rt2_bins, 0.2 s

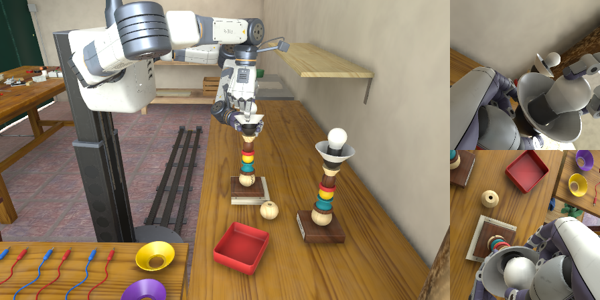R 527 -158 302, 7 49 -87, -12 -86 -50, 35, tips 16 14 124, 16 83 126, 6 43 69, -10 41 61, -21 39 56. L 527 -150 234, 6 -100 0, -100 -6 0, 27, tips 15 -17 125, 15 -76 126, 6 -43 74, -10 -40 66, -22 -39 59. Base. Camera 576 -1014 588, -13 89 -45, 99 15 1

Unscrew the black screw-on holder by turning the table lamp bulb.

0 129 128 128 129 128 126 203 128 130 127 128 127 127 128 128 126 128 129 126 128 128 127 128 128 128 128 128 128 228 130 109 123 130 147 123 128 128 126 128 128 126 128 128 126 128 128 128
